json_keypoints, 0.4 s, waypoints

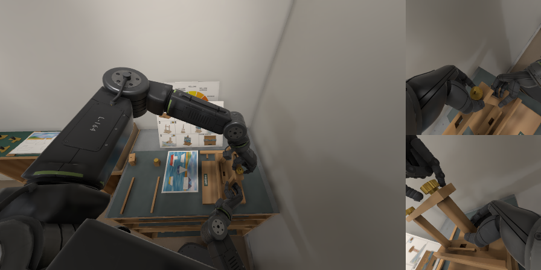R 406 -21 154, 91 33 -24, 28 -94 -20, 15, tips 12 24 104, 17 51 106, 3 52 105, -10 52 103, -23 48 92. L 418 -37 261, -5 21 -98, 0 98 21, 18, tips 14 -18 104, 12 -60 106, 5 -37 53, -8 -34 49, -18 -34 44. Base. Head 17 46. Camera 130 24 724, 66 20 -72, 29 -96 0
{"right": {"points": [296.4, -60.7, 182.8, 401.2, -5.1, 157.4, 411.0, -37.8, 150.5], "thumb": [12.1, 24.0, 104.3], "index": [17.3, 51.0, 105.7], "middle": [3.5, 51.9, 105.4], "ring": [-9.7, 52.0, 102.5], "little": [-23.1, 48.2, 92.1]}, "left": {"points": [424.9, -62.8, 378.0, 418.2, -18.9, 265.0, 418.4, -56.0, 256.9], "thumb": [13.7, -18.3, 104.4], "index": [12.3, -60.4, 105.6], "middle": [5.3, -37.4, 53.1], "ring": [-7.9, -33.9, 48.8], "little": [-18.2, -34.0, 43.6]}, "base": [0.0, 0.0, 0.000], "head": [0.290, 0.807]}

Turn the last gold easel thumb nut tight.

{"right": {"points": [296.3, -60.4, 182.9, 403.1, -11.7, 155.9, 408.8, -30.5, 151.9], "thumb": [13.9, 45.0, 96.9], "index": [17.0, 36.8, 100.1], "middle": [3.1, 47.4, 103.4], "ring": [-9.7, 47.3, 100.8], "little": [-23.2, 48.1, 92.2]}, "left": {"points": [423.1, -60.0, 380.3, 402.0, -27.3, 265.4, 430.6, -48.5, 259.8], "thumb": [12.0, -22.2, 104.4], "index": [12.4, -58.6, 105.1], "middle": [5.3, -36.8, 61.9], "ring": [-7.9, -33.7, 54.4], "little": [-17.2, -33.1, 50.5]}}
